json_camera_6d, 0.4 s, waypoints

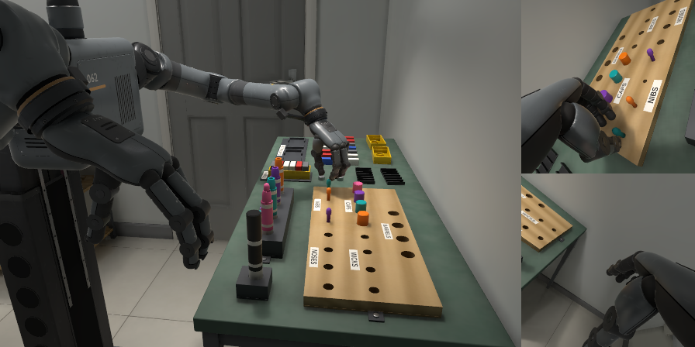R -118 65 411, 3 94 34, 99 3 -17, 96, tips 17 -13 122, 29 106 123, 6 107 125, -18 107 121. L 177 -3 1039, 2 94 34, -68 -24 69, 25, tips 16 -26 123, 25 -67 125, 6 -67 124, -13 -40 66. Base. Camera 412, -3 -94 -34
{"right": {"position": [-0.118, 0.065, 0.411], "rotation": [0.169, -0.344, 0.924, 0.985, 0.035, -0.167], "gripper": 0.096, "thumb": [0.017, -0.013, 0.122], "index": [0.029, 0.106, 0.123], "middle": [0.006, 0.107, 0.125], "ring": [-0.018, 0.107, 0.121]}, "left": {"position": [0.177, -0.003, 1.039], "rotation": [-0.733, 0.241, -0.636, -0.680, -0.236, 0.694], "gripper": 0.025, "thumb": [0.016, -0.026, 0.123], "index": [0.025, -0.067, 0.125], "middle": [0.006, -0.067, 0.124], "ring": [-0.013, -0.040, 0.066]}, "base": [0.000, 0.000, 0.000]}

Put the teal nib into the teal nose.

{"right": {"position": [-0.118, 0.065, 0.411], "rotation": [0.169, -0.344, 0.924, 0.985, 0.034, -0.167], "gripper": 0.096, "thumb": [0.017, -0.013, 0.122], "index": [0.029, 0.106, 0.124], "middle": [0.006, 0.107, 0.125], "ring": [-0.018, 0.107, 0.121]}, "left": {"position": [0.178, 0.006, 1.042], "rotation": [-0.727, 0.254, -0.638, -0.686, -0.229, 0.690], "gripper": 0.017, "thumb": [0.017, -0.030, 0.123], "index": [0.025, -0.062, 0.125], "middle": [0.006, -0.062, 0.124], "ring": [-0.013, -0.040, 0.067]}, "base": [0.000, 0.000, 0.000]}
